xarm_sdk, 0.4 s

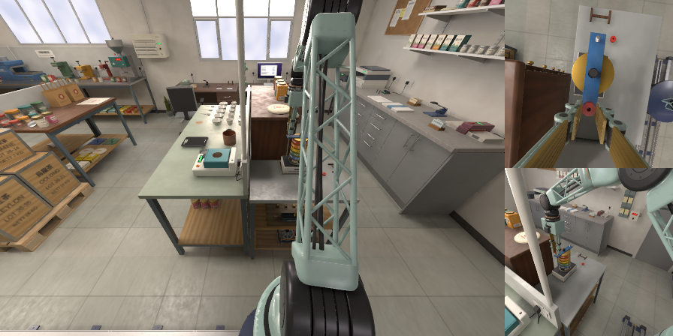R 649 -674 318, 0 0 -100, -76 66 0, 28. Base. Camera 46 155 805, 59 -50 -63, -65 -76 0
arm.set_servo_cartesian([648.7, -674.3, 317.9, 179.9, 0.0, -130.9])
arm.set_gripper_position(138)
base.move(0.0, 0.0, 0.0)

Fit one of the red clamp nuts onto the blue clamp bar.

arm.set_servo_cartesian([648.5, -674.1, 302.6, 179.9, 0.0, -130.9])
arm.set_gripper_position(1)
